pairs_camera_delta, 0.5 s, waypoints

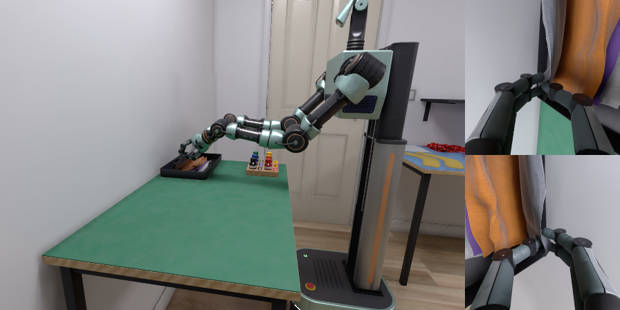R -202 -47 1370, -81 59 3, -59 -80 -12, 0, tips 0 -6 142, 12 7 145, -12 8 145. L -227 1 1181, -75 48 46, 59 80 12, 0, tips 0 6 143, 12 -5 145, -12 -6 145. Base. Camera 386, 2 -97 -24

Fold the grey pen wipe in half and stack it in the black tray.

R: position x=+26 y=+16 z=-1 rotation rx=-1.2 ry=-0.8 rz=-1.4 thumb thumb_x=+0 thumb_y=+17 thumb_z=-10 index index_x=+0 index_y=-14 index_z=-7 middle middle_x=+0 middle_y=-15 middle_z=-7 | L: position x=+26 y=+15 z=-1 rotation rx=+0.6 ry=+1.3 rz=-1.3 thumb thumb_x=+0 thumb_y=-17 thumb_z=-10 index index_x=+0 index_y=+16 index_z=-8 middle middle_x=+0 middle_y=+15 middle_z=-7 | base forward=+0 left=+0 turn_left=+0.0
